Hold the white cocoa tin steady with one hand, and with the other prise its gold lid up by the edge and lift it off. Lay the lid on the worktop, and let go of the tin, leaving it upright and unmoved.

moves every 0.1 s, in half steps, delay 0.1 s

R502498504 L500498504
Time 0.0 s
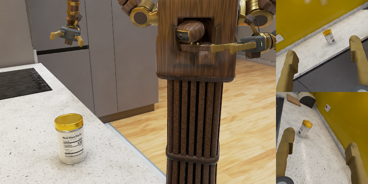C520 R426543533511507401405471488100e443470573 L563544469404506473474518595100e643469488

R503502494502500500500 L492498503
R507506477506500499500 L476496497502500500500
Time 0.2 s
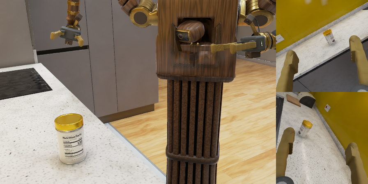C520 R426543533511507401405471488100e443470573 L563544469404506473475518595100e643469488

R512514445512500497500 L447490488504498500500
R518522411521500496500e529484413 L416486477504496502500
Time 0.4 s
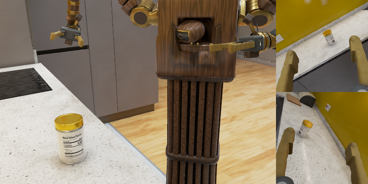C520 R426543531511508401405472487100e443470573 L561543469404506473475517595100e642469488

R524530388527498495500e541484382 L393480470506496503500
R528534374531498493500e550486371 L379478467506494503500
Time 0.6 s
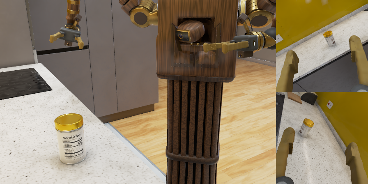C520 R428545524511513401405473486100e445468569 L554542467404506472474516595100e639468487

R528536368531498493500e555488379 L375476466508494503500
R530536368531500493500e558490388 L373474468506494505500
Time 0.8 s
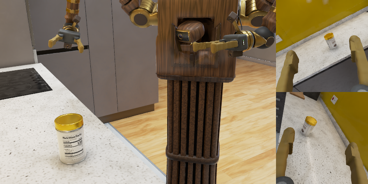C520 R430548513512521403404476483100e448467560 L545541463404506471472514595100e632468486

R530536370531500493500e559494398 L372474470508494505500
R530538370533500493500e556500407 L373474468506494505500
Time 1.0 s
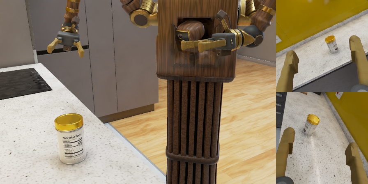C520 R432551503513529405404480481100e452465553 L535539461405506470471512595100e624468485

R528538368533500493500e558508408 L373474468508494503500
R528538370531500495500e559516402 L373474468508494503500
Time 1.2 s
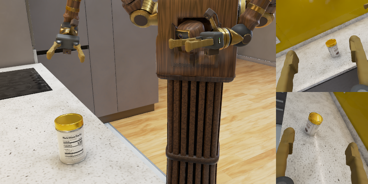C520 R434554492514537408404483479100e457464547 L525537458405506469469510595100e617468485

R528538370531500495500e561526396 L373472468508494503500
R528540370531500495500e559536396 L373472468506494505500
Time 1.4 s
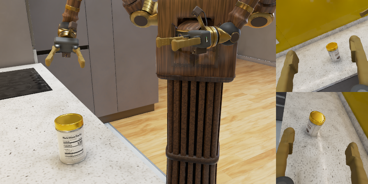C520 R436557482515544411403487478100e461464541 L515536455406506467468508594100e610468486

R528542370531500493500e557548398 L373472468506494505500
R528546370531500493500e555558399 L373472468508494505500
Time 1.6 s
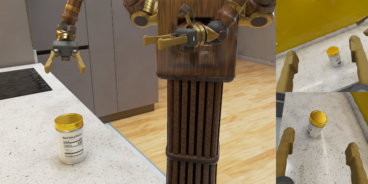C520 R438561471516551415403490476100e465465534 L505534452406506466466506594100e603469486

R529548378531500493500e549568403 L377474469
R528550386529500495500e542576408 L384474472508496503500
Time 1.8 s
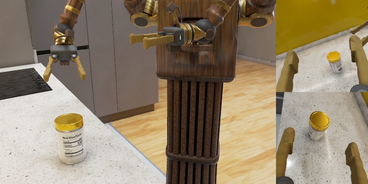C520 R440564461517558420403494475100e470468528 L495532449407505465465504594100e597471487

R524548408523500496500 L404478478506496503500
R517540435516500498500 L427482484
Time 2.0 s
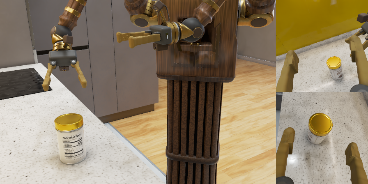C520 R442568452518564425403498475100e474472522 L486531446407505464464502593100e591473488

R510528463510500499500 L454486493
hold
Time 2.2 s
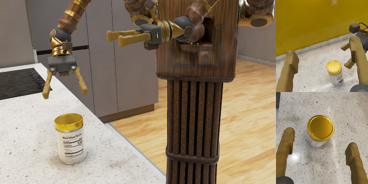C520 R443572446519567428403500474100e475475518 L480529445407506464463500593100e587475489

hold
hold
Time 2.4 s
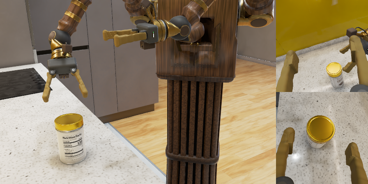C520 R444573445519568429403500474100e476477516 L478529444407505463463500593100e585476489

hold
hold
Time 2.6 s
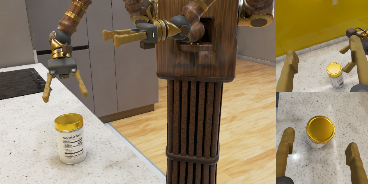C520 R444573445519568429403500474100e476477516 L478529444407505463463500593100e585476489

hold
R501498506
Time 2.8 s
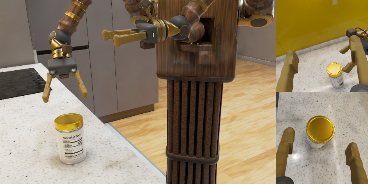C520 R444573445519568429403500474100e476477516 L478529444407505463463500593100e585476489

R501496508 L501494510
hold
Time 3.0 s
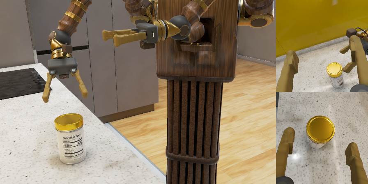C520 R444573445519568429403500474100e476477516 L478529444407505463463500593100e585476489

R501496508
hold
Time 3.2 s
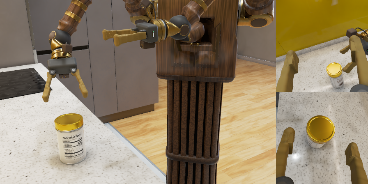C520 R444573445519568429403500474100e476477516 L478529444407505463463500593100e585476489

hold
hold
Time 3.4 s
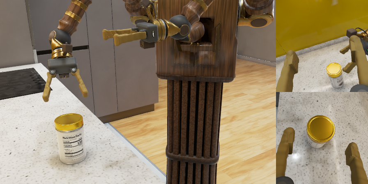C520 R444573445519568429403500474100e476477516 L478529444407505463463500593100e585475489

hold
L501500506
